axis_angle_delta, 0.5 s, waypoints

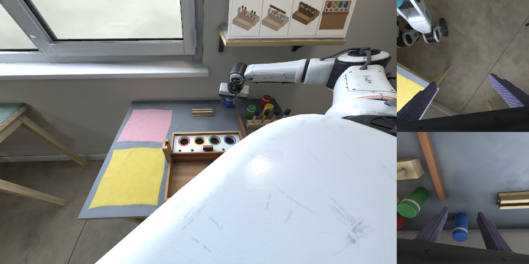R 454 -584 71, 24 -33 -91, 81 58 0, 70. L 341 371 262, 0 0 -100, 0 100 0, 128. Base. Head -42 50. Camera 127 -52 551, 48 -43 -77, -67 -74 0

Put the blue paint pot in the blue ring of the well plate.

right position: 4.6 -6.3 -1.2; rotation: -0.26 -0.11 0.96 2.5
left position: 0.0 0.0 0.0
base: 0.0 0.0 0.0
